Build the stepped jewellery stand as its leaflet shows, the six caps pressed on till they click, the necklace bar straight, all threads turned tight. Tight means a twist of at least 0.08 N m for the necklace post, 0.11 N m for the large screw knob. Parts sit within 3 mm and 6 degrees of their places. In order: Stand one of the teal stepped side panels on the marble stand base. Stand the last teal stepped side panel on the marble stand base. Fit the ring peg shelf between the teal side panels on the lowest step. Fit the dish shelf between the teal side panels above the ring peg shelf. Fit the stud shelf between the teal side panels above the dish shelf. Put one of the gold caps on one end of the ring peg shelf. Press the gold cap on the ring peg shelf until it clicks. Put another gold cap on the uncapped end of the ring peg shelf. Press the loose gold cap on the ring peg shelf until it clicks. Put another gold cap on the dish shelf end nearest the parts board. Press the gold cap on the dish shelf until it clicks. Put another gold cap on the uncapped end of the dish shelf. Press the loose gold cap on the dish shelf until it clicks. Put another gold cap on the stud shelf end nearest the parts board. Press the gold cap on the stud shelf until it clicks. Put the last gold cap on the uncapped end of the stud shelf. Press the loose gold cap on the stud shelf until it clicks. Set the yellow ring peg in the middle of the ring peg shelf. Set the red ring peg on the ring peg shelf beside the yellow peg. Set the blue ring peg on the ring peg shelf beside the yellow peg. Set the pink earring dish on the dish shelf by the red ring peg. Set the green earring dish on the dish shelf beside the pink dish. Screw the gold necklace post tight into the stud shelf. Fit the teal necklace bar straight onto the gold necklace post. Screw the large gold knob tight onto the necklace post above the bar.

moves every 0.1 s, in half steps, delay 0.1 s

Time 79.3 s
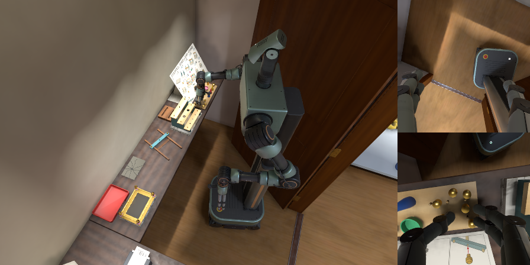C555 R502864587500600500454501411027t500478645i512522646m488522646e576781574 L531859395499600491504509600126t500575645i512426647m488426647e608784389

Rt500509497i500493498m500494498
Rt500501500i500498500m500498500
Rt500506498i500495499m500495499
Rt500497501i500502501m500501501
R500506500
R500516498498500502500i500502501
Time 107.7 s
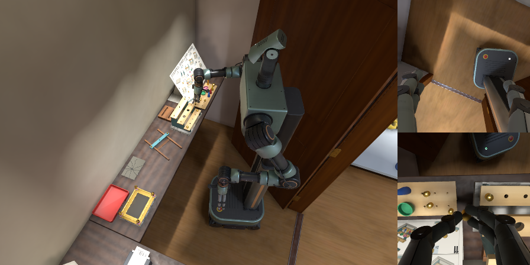C555 R495846574499600500464499407005t500490645i512510646m488513646e575780575 L531859395499600491504509599126t500575645i512426647m488426647e608784389

R455470466500508500500
R473488479
R486500490m500493497
R497512496
R502516498
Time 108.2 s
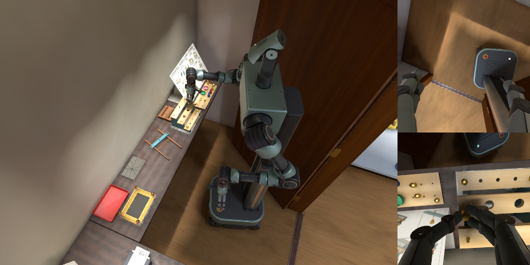C555 R485840567500600499460499408005t500490645i512510646m488513646e564787567 L531860394500600491504509600126t500575645i512426647m488426647e608784389

R502512498
hold
hold
R502498500
hold
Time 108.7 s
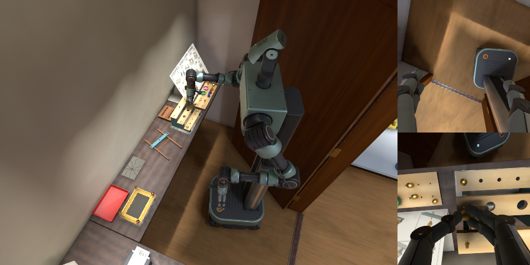C555 R484842566500600499460499408005t500490645i512510646m488513646e564788565 L531860394500600491504509600126t500575645i512426647m488426647e608784389

R502506500500502500500
R504514501
R502516500
R502512500500500502500
R502510498
R502508500
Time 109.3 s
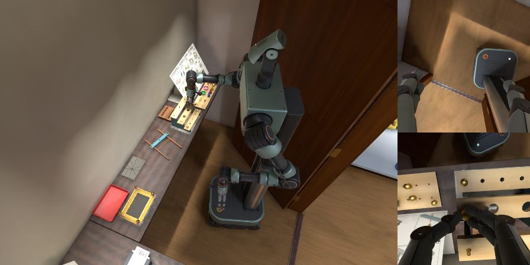C555 R485846567499600499459499409005t500490645i512510646m488513646e565789564 L531859394499600491504509600126t500575645i512426647m488426647e608784389

R502506500
hold
hold
hold
Rt500503499i500498500m500496499
Rt500501500i500499500m500499500
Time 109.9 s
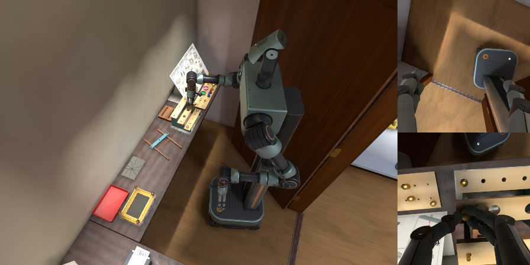C555 R485847567499600499459499409005t500490645i512510646m488513646e565789564 L531859394499600491504509600126t500575645i512426647m488426647e608784389

Rt500498500i500501500m500502500
Rt500497500i500503500m500503500
Rt500496500i500504500m500504500
Rt500493500i500508500m500507500
Rt500493500i500507500m500505500
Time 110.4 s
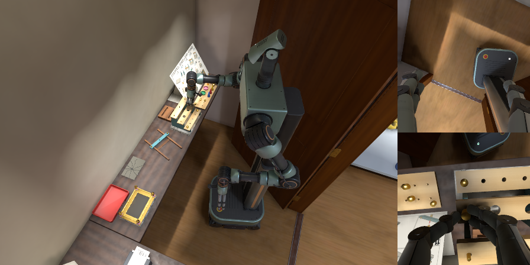C555 R485847567499600499459499409011t500486645i512513646m488516647e565789564 L531859394499600491504509600126t500575645i512426647m488426647e608784389

Rm500503500
hold
hold
R502490498
R502478498500500498500
R499474490502500498500
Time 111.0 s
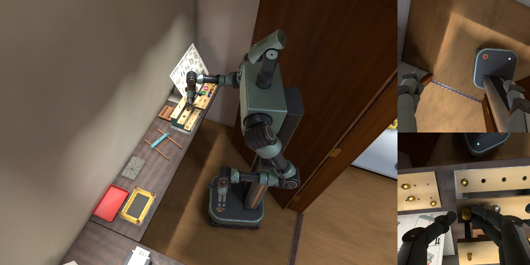C555 R485847567499600499459499409023t500479645i512520646m488520647e565789564 L531860394499600491504509600126t500575645i512426647m488426647e608784389

R491482479
R488492471
R488498471
R491500479
hold
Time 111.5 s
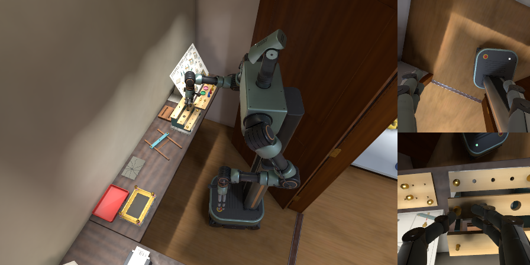C555 R483843562500600500459500409023t500479645i512520646m488520647e562791560 L531860394499600491504509600126t500575645i512426647m488426647e608784389

hold
hold
R504500501
R504502501
R502506500
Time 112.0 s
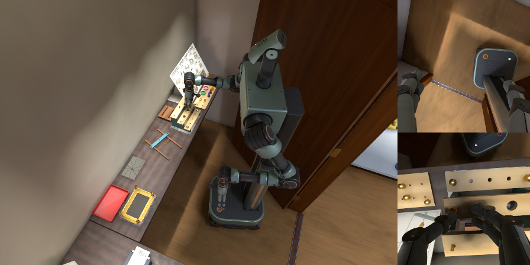C555 R482843561500600500459500409023t500479645i512520646m488520647e561792559 L531859395499600491504509600126t500575645i512426647m488426647e608784389

R502508500
R502510500
R502516500t500499501
R502520500t500498501
R502524500t500497502
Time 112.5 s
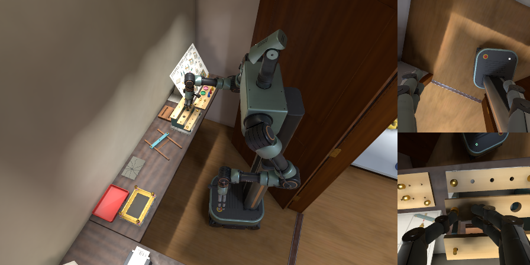C555 R482845561500600500459500409022t500481644i512520646m488520647e561792558 L531860394499600491504509600126t500575645i512426647m488426647e608784389

hold
Rt500495503
Rt500494504
hold
Rt500493504
R502512500t500493504
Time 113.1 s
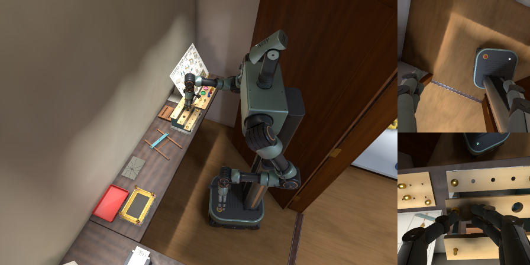C555 R482845561500600502459502409021t500482644i512520646m488520647e561792557 L531860394499600491504509600126t500575645i512426647m488426647e608784389

R502500500t500492504
R502486502
R507472505
R520468513t500502499
R533478524t500504498
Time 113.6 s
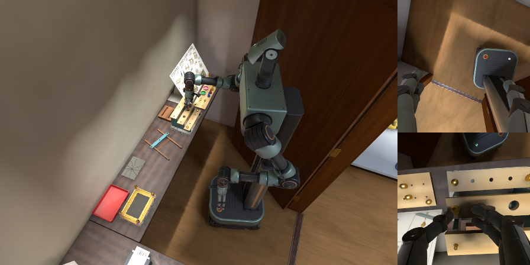C555 R482843562500600500459500409028t500474648i512520646m488520647e562791560 L531860395500600491504509600126t500575645i512426647m488426647e608784389

R546498540500498500500t500504498
R552516556500496500500
R538526570
R519530578500498500500
R502536574500498500500
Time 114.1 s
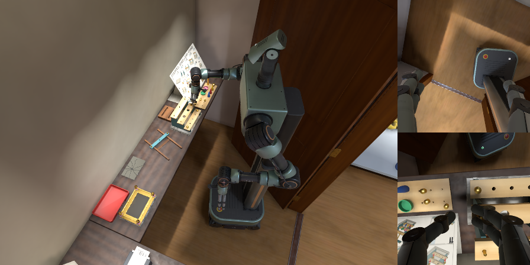C555 R493843574500600500461500408025t500478646i512520646m488520647e572781575 L531859394499600491504509600126t500575645i512426647m488426647e608784389

R492544560500498500500
R491556540
R497566523502498500500
R499554508
R500534502
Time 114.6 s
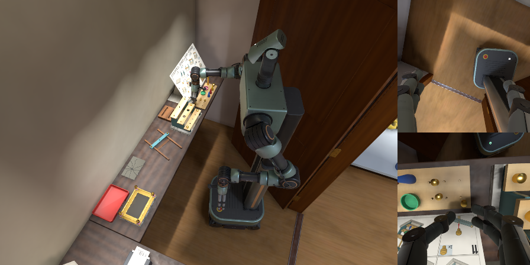C555 R492857588501600500462500407025t500478646i512520646m488520647e568782574 L531859395499600491504509600126t500575645i512426647m488426647e608784389

R502522500
R502520498
R502512498
hold
hold
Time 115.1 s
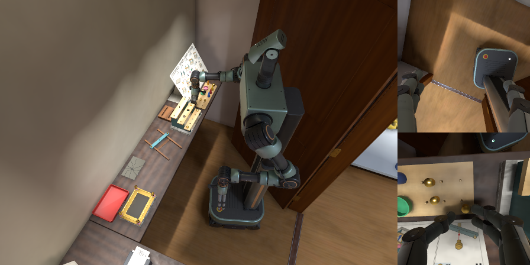C555 R492864589500600500462500407025t500478646i512520646m488520647e566785571 L531859395499600491504509600126t500575645i512426647m488426647e608784389

hold
hold
R500510498
R500520498
R500520498498500502500
R502516498
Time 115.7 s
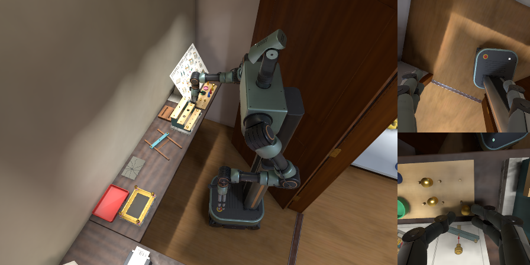C555 R492866589500600500462500407025t500478646i512520646m488520647e566786569 L531859395499600491504509600126t500575645i512426647m488426647e608784389

R502514498
R502512498
hold
R500502498
hold
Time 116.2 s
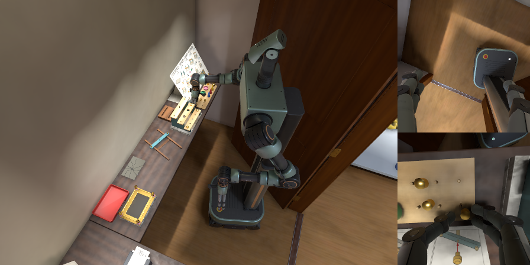C555 R492870588500600500462499407025t500478646i512520646m488520647e565787568 L531859395499600491504509600126t500575645i512426647m488426647e608784389

R502498500
Rt500505500i500497501m500496500
Rt500506500i500496501m500495500
Rt500506499i500496500m500495500
Rt500506500i500494500m500495500
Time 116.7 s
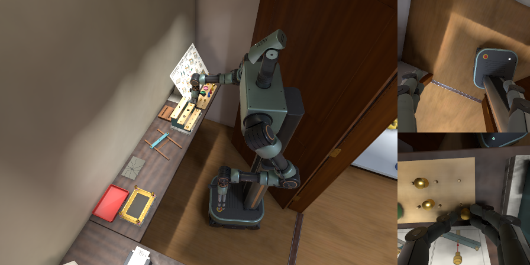C555 R492870588499600500462499407019t500482646i512518647m488518647e565787568 L531859395499600491504509600126t500575645i512426647m488426647e608784389

Rt500506500i500494500m500495500
Ri500495500m500495500
Rt500502499i500498499m500498499
Rt500505497i500497498m500497498
Rt500508496i500494497m500495497
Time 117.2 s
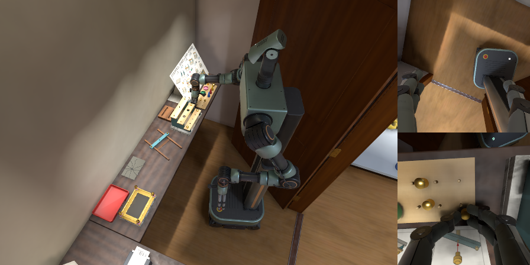C555 R492870588499600500462499407008t500487646i512513647m488512647e565787568 L531859394499600491504509600126t500575645i512426647m488426647e608784389

Rm500494498
R500496498i500494498
R500486498
R502474498i500494498
R504460497
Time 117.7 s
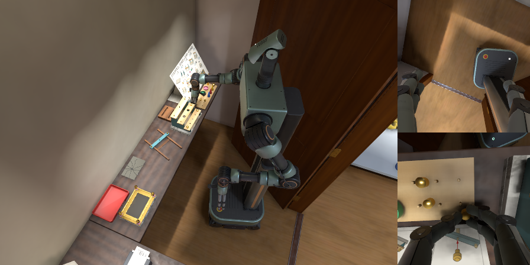C555 R492869588499600500462499407005t500489645i512512646m488511646e565786568 L531859395499600491504509600126t500575645i512426647m488426647e608784389

R505448495
R510438486
R521436475
R535448459
R541464444
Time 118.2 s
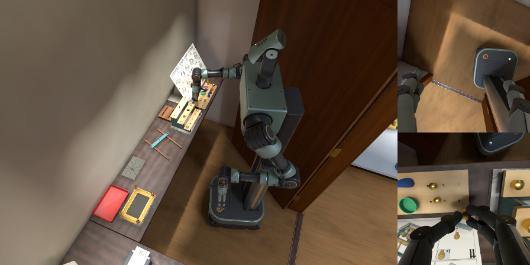C555 R494855586499600500462500407005t500489645i512512646m488511646e572781575 L531859395500600491504509599126t500575645i512426647m488426647e608784389

R535476433500502498500
R518480427
R491480416
R466478410498502500500
R446476411
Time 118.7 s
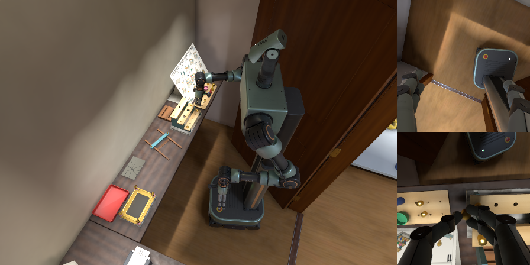C555 R500848568500600500462500408005t500489645i512512646m488511646e578783572 L531859395499600491504509599126t500575645i512426647m488426647e608784389

R434476412
R430476419
R430476419
R432476418500502500500
R435478420
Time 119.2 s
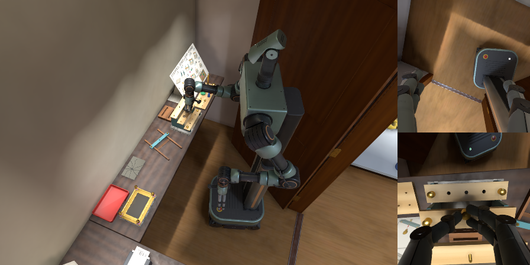C555 R481842543500600499461499408005t500489645i512512646m488511646e561798545 L531859394499600491504509599126t500575645i512426647m488426647e608784389

R442482429
R451490438
R468500460
R485508480
R495514495
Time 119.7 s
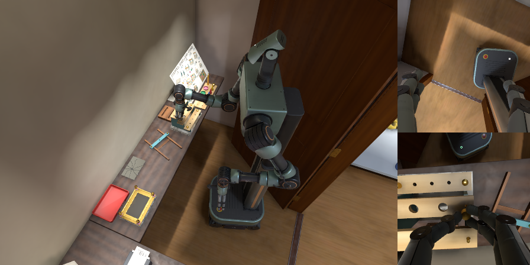C555 R468839528500600499460499408005t500489645i512512646m488511646e546798524 L531860394500600491504509600126t500575645i512426647m488426647e608784389

R502518500
R502512502
hold
hold
hold
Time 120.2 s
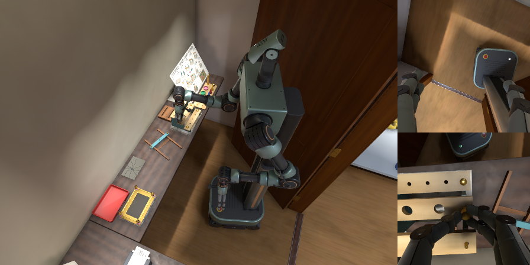C555 R467843527500600499460499408005t500489645i512512646m488511646e545798523 L531860394500600491504509600126t500575645i512426647m488426647e608784389

R504506501498502500500
R506514503
R505516503
R502512502
R502510500
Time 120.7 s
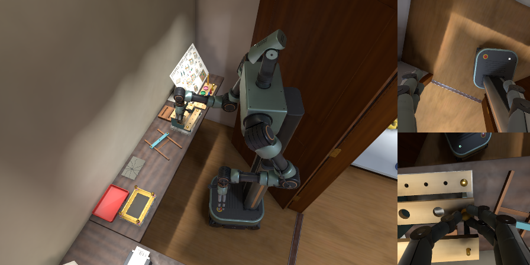C555 R468845528500600498459498409005t500489645i512512646m488511646e546798524 L531860394500600491504509600126t500575645i512426647m488426647e608784389

R502510500
hold
hold
hold
R502498500t500503499i500497499m500497499
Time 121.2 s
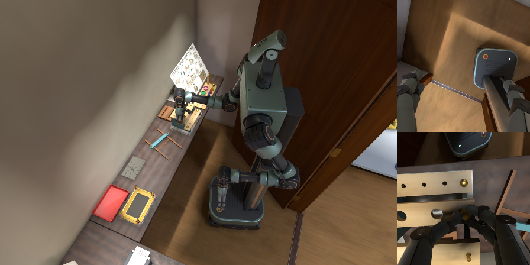C555 R467847528500600498459498409005t500489645i512512646m488511646e546798524 L531860394500600491504509600126t500575645i512426647m488426647e608784389

Rt500501500i500499500m500499500
Rt500498500i500502500m500502500
Rt500497500i500503500m500503500
Rt500496500i500504500m500504500
Rt500493500i500507500m500507500
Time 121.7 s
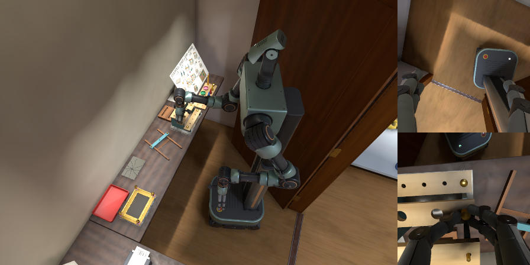C555 R467847528500600498459498409010t500486645i512514646m488513646e546798524 L531860394500600491504509600126t500575645i512426647m488426647e608784389

hold
Rt500495500i500504500
hold
hold
R502490500
R502478500502500500500
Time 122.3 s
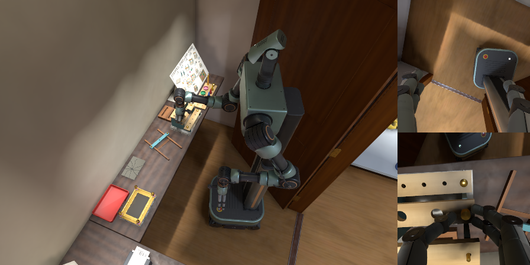C555 R467847528500600498459498409023t500479645i512520646m488520646e546798524 L531860394500600491504509600126t500575645i512426647m488426647e608784389

R499474492
R493482481502500500500
R491492475
R491498475
R493500481
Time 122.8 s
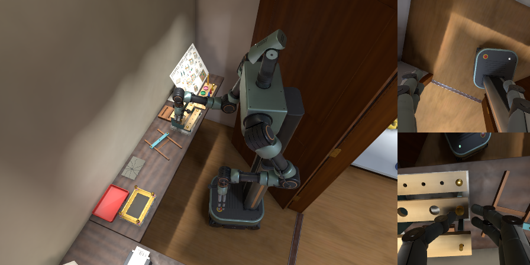C555 R466843524500600500459500409024t500479645i512520646m488520646e544797520 L531860394500600491504509600126t500575645i512426647m488426647e608784389

hold
hold
hold
hold
R502504502
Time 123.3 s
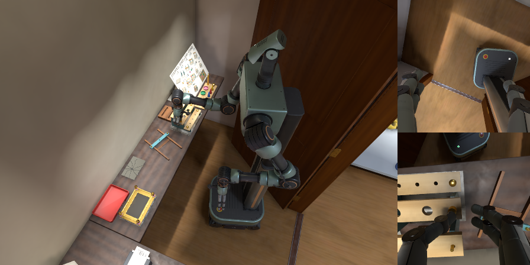C555 R465843522500600500459500409024t500479645i512520646m488520646e543797518 L531860394500600491504509600126t500575645i512426647m488426647e608784389

R500510502
R502514502
R502516502
R502522502500500500500
R502524502t500497502
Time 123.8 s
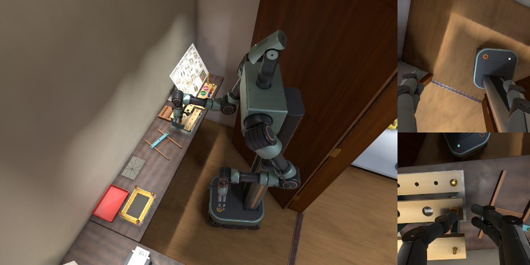C555 R465845522500600500459500409022t500481644i512520646m488520646e543797518 L531860394499600491504509600126t500575645i512426647m488426647e608784389

R502524500
Rt500495503
Rt500494504
Rt500493504
R502522500t500492505
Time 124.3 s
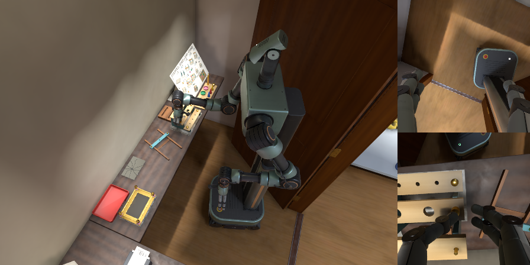C555 R465845523499600502459501409020t500482643i512520646m488520646e543797518 L531860394499600491504509600126t500575645i512426647m488426647e608784389

R502512500
R502500502t500492504
R505492503496502501500t500493503
R511484509498504500500t500495502
R527482519498512500500t500500499
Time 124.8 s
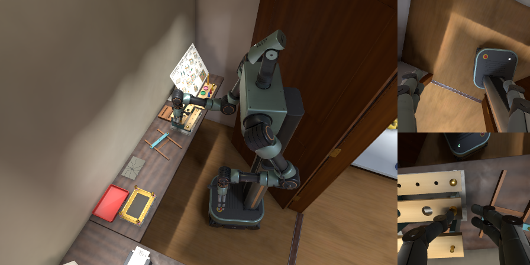C555 R465844523500600501458501409027t500476647i512520646m488520646e544797518 L531860394500600491504509600126t500575645i512426647m488426647e608784389

R544488530498522500500t500504498
R562498542500530500500t500505497
R569506551500534500500
R572510553500536500500t500502499
R574512555500538500500
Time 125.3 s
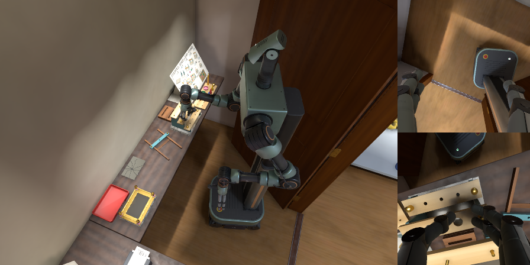C555 R479843533500600500438500422024t500479645i512520646m488520646e555800527 L531860394499600491504509600126t500575645i512426647m488426647e608784389

R572512553500538500500
R572512553498536500500
R568512555498536500500
R562512558500536500500
R553512561500538500500
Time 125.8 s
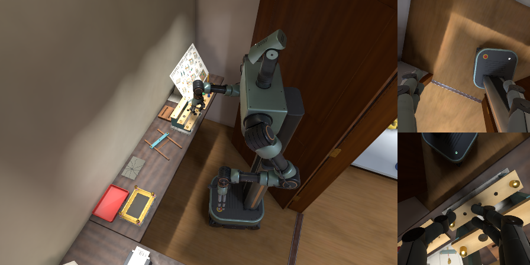C555 R498846547499600500415500447024t500479645i512520646m488520646e575796549 L531859394499600491504509600126t500575645i512426647m488426647e608784389

R543512563500538500500
R531512568500536498500
R522512572500536500500
R516512576500536500500
R513512579500538500500
